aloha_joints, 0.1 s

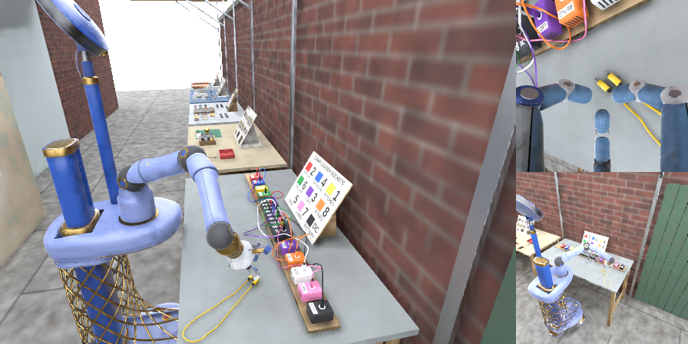R joints 32 64 -47 72 -106 -89 -133, 473 -380 940, 41 42 -81, -60 -54 -59, 25, tips 0 -21 132, 18 11 133, -17 10 132. Torso joints 577. Base. Camera 344 -1199 1618, 17 91 -38, 98 -19 -2
[0.564, 1.113, -0.827, 1.258, -1.842, -1.550, -2.319, 0.18, 0.000, -0.021, 0.132, 0.018, 0.011, 0.133, -0.017, 0.010, 0.132, 0.577, 0.000, 0.000, 0.000]

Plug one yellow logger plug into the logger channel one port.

[0.586, 1.171, -0.802, 1.224, -1.856, -1.535, -2.445, 0.18, 0.000, -0.021, 0.132, 0.018, 0.011, 0.132, -0.017, 0.011, 0.132, 0.577, 0.000, 0.000, 0.000]
